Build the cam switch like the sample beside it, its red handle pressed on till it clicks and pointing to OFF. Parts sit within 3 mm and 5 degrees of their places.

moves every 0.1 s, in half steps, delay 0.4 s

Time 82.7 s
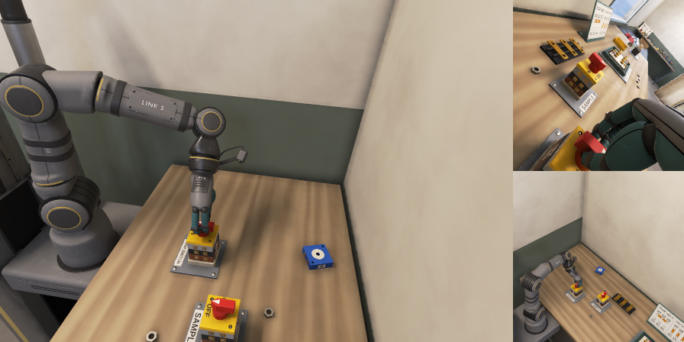C535 R481615363501600498487498401008t512531603i518551604m503552604e406551378

hold
hold
R501496497
hold
hold
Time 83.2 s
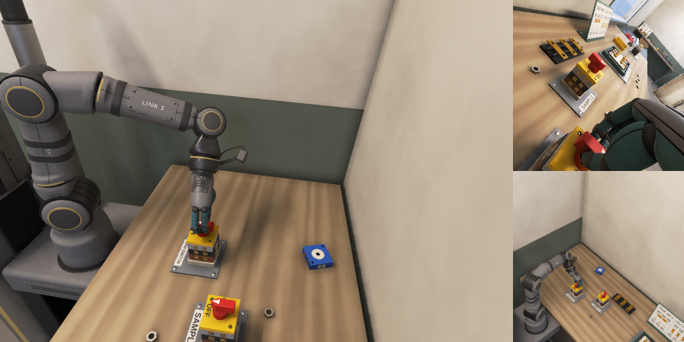C535 R481614363500600498487498401009t513530604i518551604m503552604e405551378

Rt501510497i499494498m500497499
R502498499t500501500i500501500m500501500
Rt500499500
R500498500t500499500i500502500m500502500
R499484498t500498500i500502500m500502500
R499466498t500498500i500503500m500503500
R494436500t500490500i500509500m500508500
R482412503t501485500i500514500m500513500
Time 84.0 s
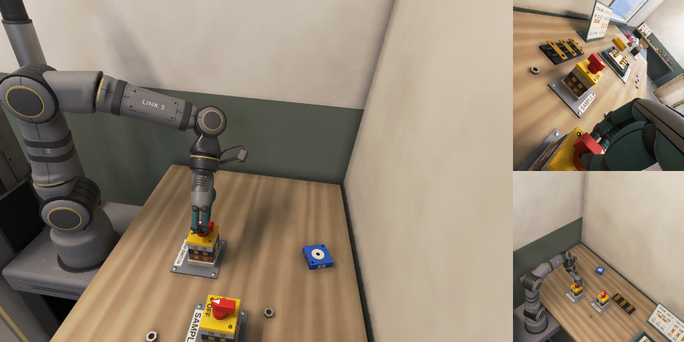C535 R481614363500600498487498401012t512528604i518553605m503553605e406551378

R462402506t501481500i500518500m500517500
R447408507t500483500i500515500m501515500e452502482
R447428507t500489500i500508500m501509500
R462450506
